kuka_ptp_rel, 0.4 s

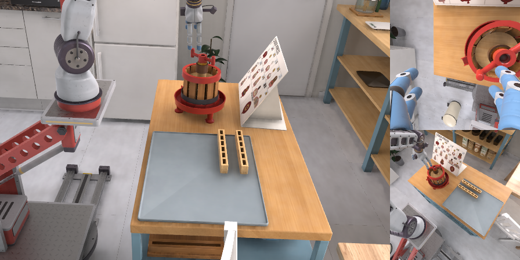R joints -24 11 113 21 49 96, 652 267 317, 2 31 -95, 11 -95 -31, 126, tips 18 -68 147, 18 74 146, -18 68 147, -18 -67 147. Torso joints 503. Base. Camera 645 -1350 859, 2 85 -53, 100 1 5

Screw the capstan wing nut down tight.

PTP_REL {A1 1.76, A2 0.93, A3 -3.49, A4 -6.55, A5 4.84, A6 -27.68}
GRIP(115.4)
SET_thumb({thumb_x 0.0, thumb_y 9.1, thumb_z 0.2})
SET_middle({middle_x 0.0, middle_y -14.3, middle_z 0.3})
SET_ring({ring_x 0.0, ring_y 14.3, ring_z 0.2})
